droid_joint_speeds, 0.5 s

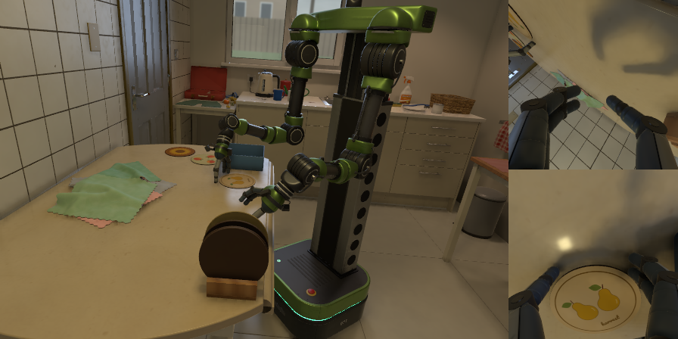R joints 6 -4 112 28 -80 134, 477 -216 792, -1 -1 -100, -75 -66 2, 100, tips 0 -59 146, 12 58 146, -12 59 146. L joints 14 4 102 18 -69 -112, 601 200 856, 40 -74 -55, 53 67 -52, 37, tips 0 28 146, 12 -26 147, -12 -26 146. Torso joints 587. Base. Camera 1073 967 1342, -51 -78 -36, -85 52 6

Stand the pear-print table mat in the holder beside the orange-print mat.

[-0.10, -0.01, 0.01, -0.03, 0.03, 0.09, 0.21, 0.000, -0.001, -0.002, 0.000, 0.000, 0.000, 0.000, 0.000, 0.000, -0.11, -0.45, 0.12, 0.31, 0.25, 0.40, 0.71, 0.000, 0.000, 0.000, 0.000, 0.000, 0.000, 0.000, 0.000, 0.000, 0.000, 0.000, 0.000, 0.000]
